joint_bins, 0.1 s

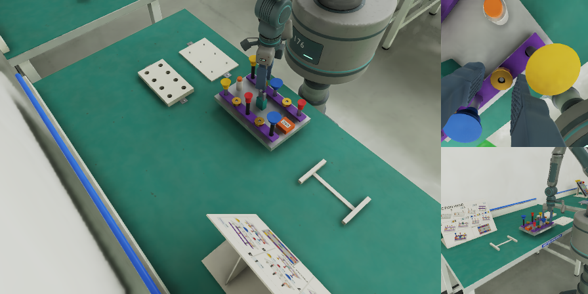R joints -5 34 138 -2 8 -114, 379 29 908, -1 -1 -100, -86 -51 1, 39. Torso joints 281. Base. Camera 941 550 1652, -31 -45 -84, -79 61 -3

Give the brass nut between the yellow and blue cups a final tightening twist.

128 130 127 128 127 128 112 128 128 128 128
